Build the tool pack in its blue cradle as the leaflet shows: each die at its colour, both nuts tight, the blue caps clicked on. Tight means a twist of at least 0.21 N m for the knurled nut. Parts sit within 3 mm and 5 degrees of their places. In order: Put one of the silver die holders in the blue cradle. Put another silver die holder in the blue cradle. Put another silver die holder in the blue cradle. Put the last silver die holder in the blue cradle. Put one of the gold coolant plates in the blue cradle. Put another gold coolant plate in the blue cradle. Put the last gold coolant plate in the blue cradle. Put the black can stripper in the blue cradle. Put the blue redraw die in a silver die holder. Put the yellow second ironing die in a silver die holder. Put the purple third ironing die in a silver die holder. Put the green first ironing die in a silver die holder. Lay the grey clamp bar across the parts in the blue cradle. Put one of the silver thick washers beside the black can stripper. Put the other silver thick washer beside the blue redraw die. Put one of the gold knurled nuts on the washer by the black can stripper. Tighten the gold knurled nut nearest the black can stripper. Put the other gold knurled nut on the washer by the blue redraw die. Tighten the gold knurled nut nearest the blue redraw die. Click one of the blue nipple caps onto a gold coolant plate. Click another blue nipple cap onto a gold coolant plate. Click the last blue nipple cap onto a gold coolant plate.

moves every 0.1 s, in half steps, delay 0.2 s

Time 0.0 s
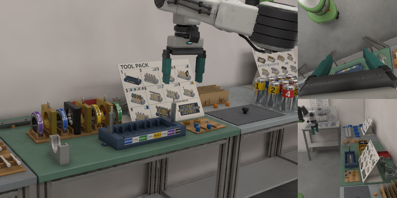C515 R528562536500600500407500463094e569514464

hold
R500494500
R500480500e500482500
R500464500e500466500
R500458500e500458500
R500464500e500462500
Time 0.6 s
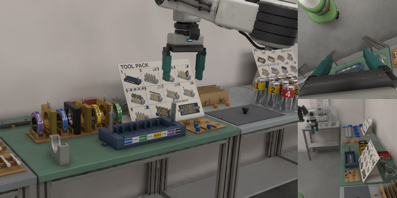C515 R528558536500600500407500463094e569510465

R501474502e500470500
Re498488501
R502498499
hold
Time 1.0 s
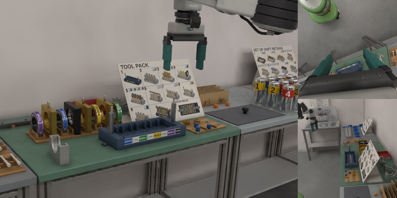C515 R528552536500600500407500463094e569504465

hold
hold
hold
B503500501
B507500502
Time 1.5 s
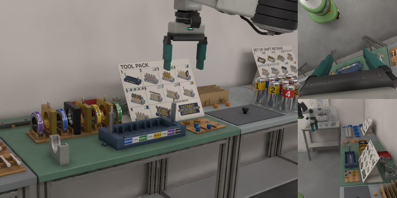C515 R528552535500600500407500463094e569504464

B510500503
B514500505
R500500500 B518500506
B522500507
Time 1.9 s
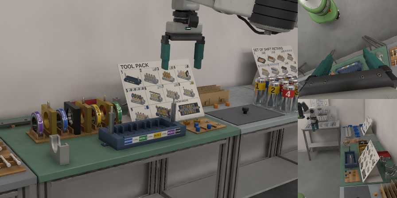C515 R526552538500600500407500463094e568504467

B525499508
B528499509
B531500510
B534500511
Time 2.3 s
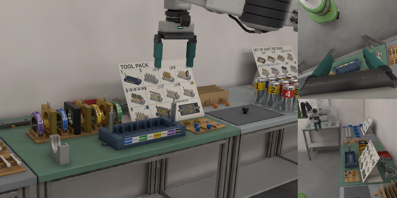C515 R521552544500600500408500461094e564504473

B536500512
B538500513
B540500513
B542500514
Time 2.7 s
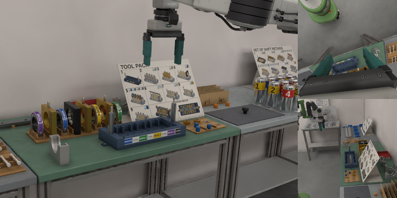C515 R511552555500600500410500457094e557504487

B543500514
B544500514
B544500515
B544499515
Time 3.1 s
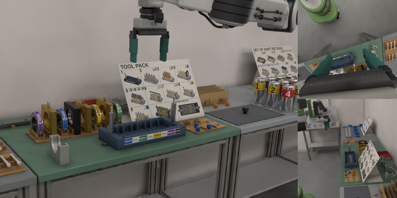C515 R499552566500600500412500453094e548504500

B545499514
B544500514
B543500514
B542500514
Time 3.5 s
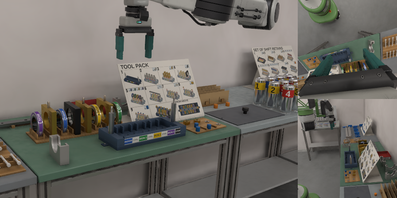C515 R487553578500600500414500449094e539504514

B540500513
B538500512
B536500512
B534499511
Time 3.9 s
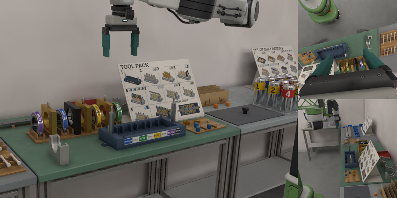C515 R476552587500600500416500446094e530504526

B531499510
B528500509
B525500508
B522500507
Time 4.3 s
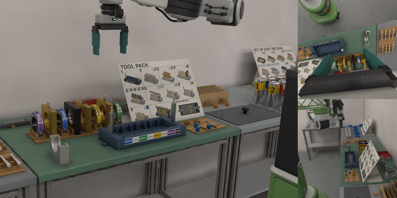C515 R467552594500600500418500443094e523504535

B518500506
B514500505
B510500503
B507500502
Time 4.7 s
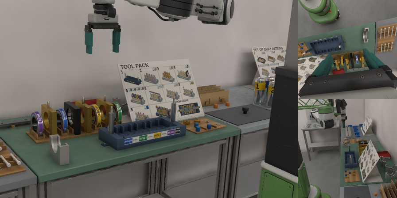C515 R461552598500600500419500441094e519504540

hold
hold
hold
hold
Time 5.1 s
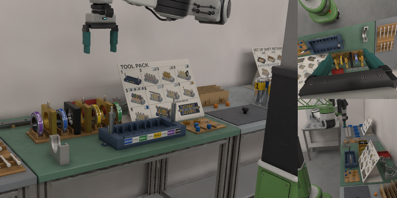C515 R460552599500600500419500441094e518504541

R485524496500502500460
R469550490500502500460
R453574484500502500460
R443588482500504500500e475546514
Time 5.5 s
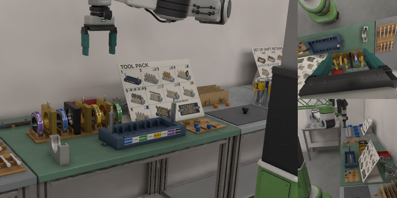C515 R457558598500600500419501442094e516508541

R438598480e473548517
R435602479499504503500e474550519
R435602479499506503500e468556526
R435600479e469550528
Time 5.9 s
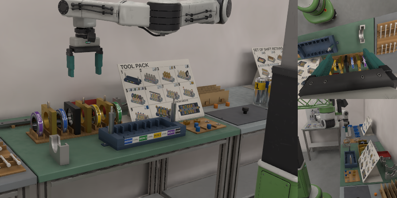C515 R444579594501600500417501444094e510519545

R435602479499504503460
R437600479499504503468
R441596481500504500500
R449590484500504500500
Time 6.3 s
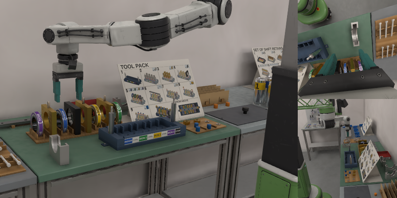C515 R430600589501600500415501447060e503530552

R466574489499502503500e478534532
R485554496e491522518
R493526499
R498508501
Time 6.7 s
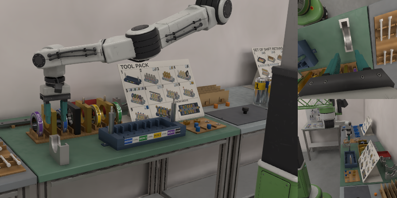C515 R422617587501600500414501448046e497538560

hold
hold
R499518498
R498538496500502500500
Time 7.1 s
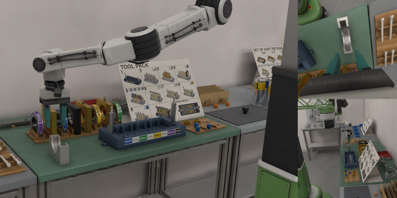C515 R422618587500600500414500448046e497539560

R499546498
R497544499
R498540501
R500534500500500500460
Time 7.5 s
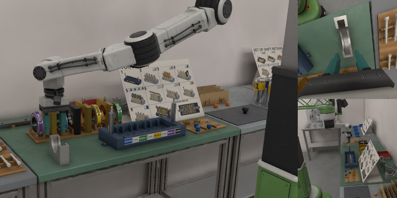C515 R422627586500600500414500449046e497544563

R502526499500500500460
R502518499500500500460
hold
hold
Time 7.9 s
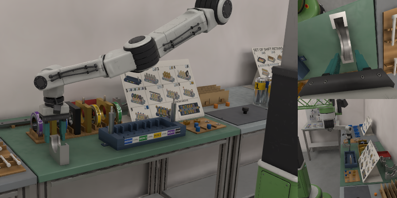C515 R422633586500600500414501449046e497546565

R498500501498500501462
hold
R500500500
hold
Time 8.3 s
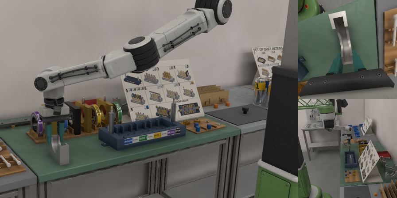C515 R422633586500600500414500449032e496547565

hold
R500500500500500500500
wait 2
R500472500
R501440502e502462477
R506408504
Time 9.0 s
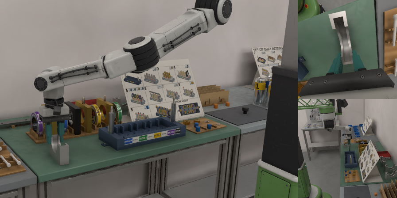C515 R422632586500600500414500449032e497546564

R515394513
R535400532500498500500
R555416552500496500500e522460466
R571434566499496498500e520470473
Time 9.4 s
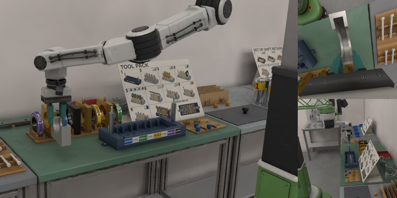C515 R424614589500600500414500449032e498538559

R579446574499496498500e517476479
R580452577500496500500e511480486
R580452577499496498500e505482491
R581450579499496498500e496482497
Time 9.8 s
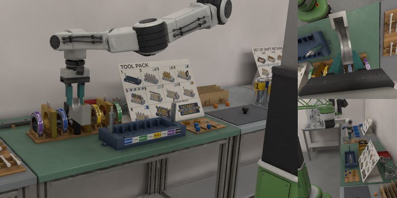C515 R441599605499600500416499445032e504531552

R581452579499496498500e490484502
R578456574499496498500e485488509
R572466570500496500500e479492516
R557492557502496499500e482504517
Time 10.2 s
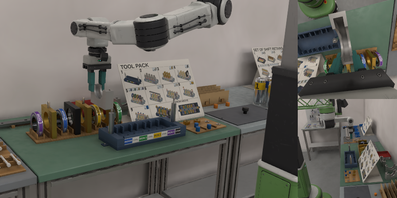C515 R459590622500600500418499443032e502527552

R544520541
R527544525499498498500
R512560512
R504566503
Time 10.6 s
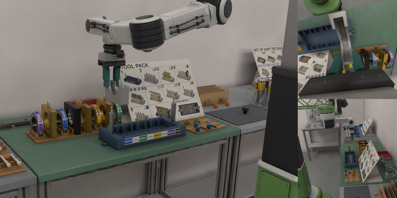C515 R468593631500600500419500441032e500531555

R501566502
R502564499
R502562499
R502556499e503524507
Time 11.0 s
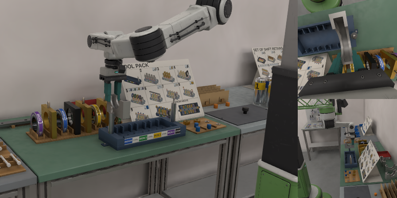C515 R469608632500600500420500441032e502540556

R500546500e502520508
R500526500e500510504
hold
hold
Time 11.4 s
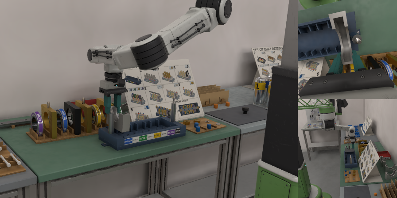C515 R469619632500600500420500441032e503545558

hold
hold
R503508496
R505520496
R504528498
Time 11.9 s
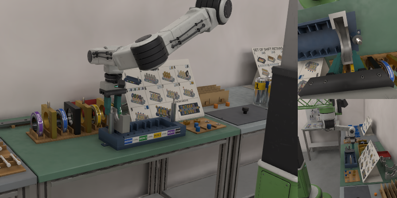C515 R469620632500600500420500441032e503545558

R502530499
R502528499497502499500
R500526500
R500520500
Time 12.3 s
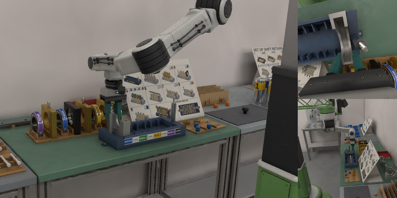C515 R469626631500600500419500441032e504548559

R500514500
hold
R500504500
hold
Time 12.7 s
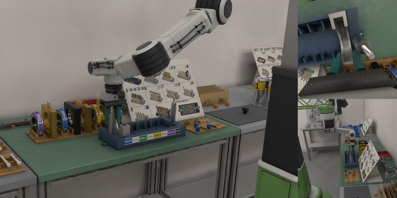C515 R469629631500600500419500441032e504550560

hold
R500498500
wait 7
R500500500500500500510
R500500500500500500505
hold
hold
hold
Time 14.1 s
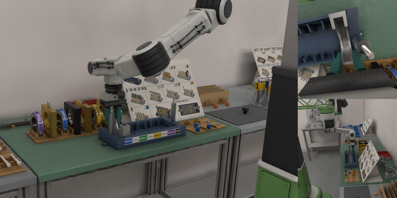C515 R469629631500600500419500441032e504550560

hold
R500494500
R502470499
R500444500
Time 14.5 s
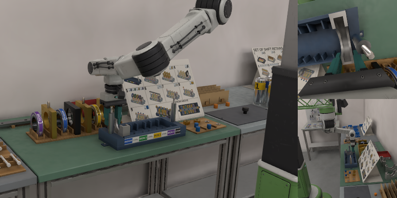C515 R469629631500600500419500441037e504550560

R497418504500502500500
R491408513500510500509
R479420536500524500500
R466444560499536498500
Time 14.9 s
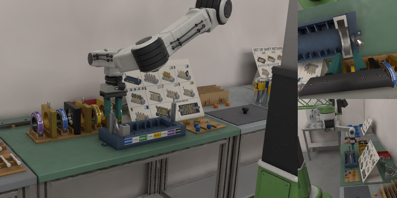C515 R469616632500600500418500442037e501542558

R452472582499550498500e423472571
R443490595500560500500e421478590
R439496601500564500500e428486597
R440498603500566500500e437488602
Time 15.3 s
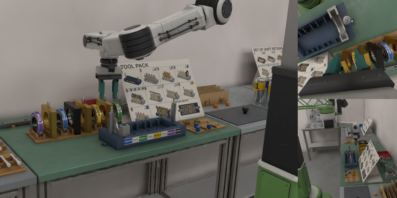C515 R460606646500600499404500470046e486536572

R440500603501566502500e446486602
R442500602503566501500
R448498601501564502500
R456498600501564502500
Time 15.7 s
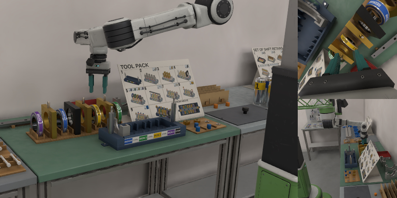C515 R447605668500600499402500519046e473533595

R470498596501566502500
R488500592500566500500
R506500590500564500500e492490583
R520500586501564502500e496490577
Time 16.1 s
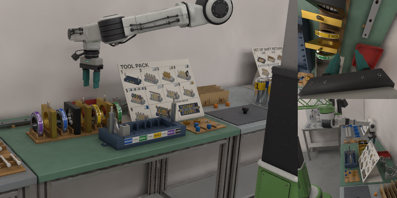C515 R439605690500600499423501563046e469533617

R536500582501564502500e501494568
R553500581503564501500
R571500577500566500500
R583498574500566500500
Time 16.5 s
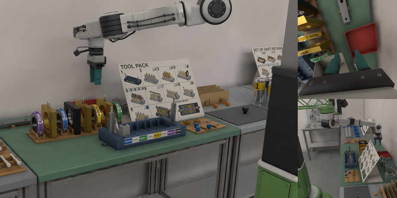C515 R443605706500600499456501590046e468531630

R590498575500564500500e511496561
R592498574500564500500e513494562
R594500573502564499500e517496569
R594500573502564499500
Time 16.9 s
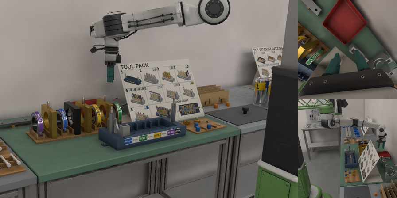C515 R463605725500600500510501600046e471531647

R594498573500564500500
R593500571500564500500
R589506569500562500500e536502573
R582518563500556500500e540504572
